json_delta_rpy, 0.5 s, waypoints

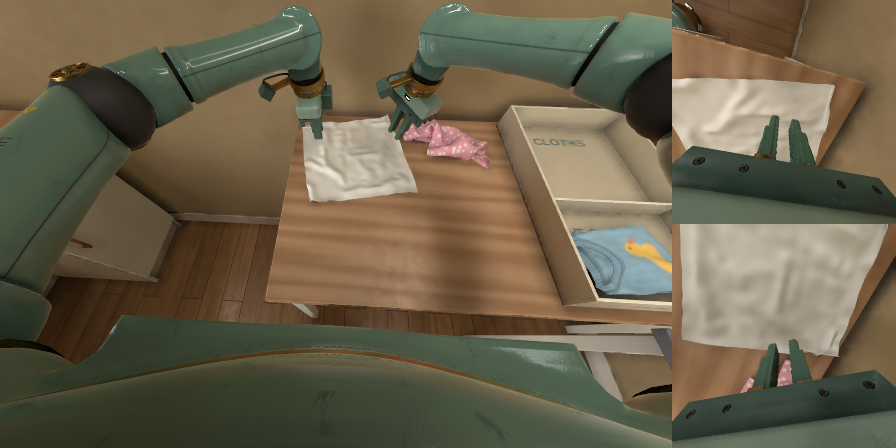R 634 -121 62, 11 13 -99, 79 59 16, 16. L 627 74 59, 13 -8 -99, 99 2 13, 15. Base. Head 3 64. Camera 168 4 460, 44 3 -90, 6 -100 0

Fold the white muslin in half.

{"right": {"position": {"x": -25.2, "y": -14.5, "z": 11.7}, "rotation": {"roll": -4.3, "pitch": -0.5, "yaw": 29.2}, "grip": 0.18}, "left": {"position": {"x": -31.9, "y": 2.1, "z": 4.7}, "rotation": {"roll": -0.1, "pitch": 2.2, "yaw": 1.0}, "grip": 0.19}, "base": {"forward": 0.1, "left": 0.2, "turn_left": 0.0}}
